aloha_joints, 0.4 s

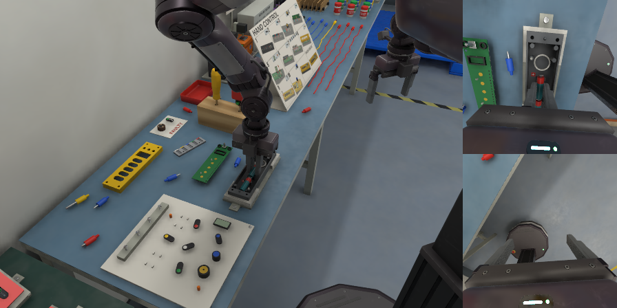R joints -9 0 -5 102 -6 -93 11, 402 -186 936, 0 0 -100, 0 -100 0, 110. L joints 53 43 -109 83 -42 -21 80, 360 242 815, 0 0 -100, -70 -71 0, 13. Torso joints 945. Base. Camera -353 550 1493, 74 -25 -63, -33 -94 -1
[0.922, 0.757, -1.899, 1.444, -0.727, -0.366, 1.399, 0.11, -0.160, 0.007, -0.085, 1.785, -0.112, -1.625, 0.197, 1.00, 0.945, 0.000, 0.000, 0.000]

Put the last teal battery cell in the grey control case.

[0.917, 0.750, -1.900, 1.435, -0.721, -0.366, 1.397, 0.00, -0.158, 0.007, -0.084, 1.785, -0.112, -1.627, 0.196, 1.00, 0.945, 0.000, 0.000, 0.000]
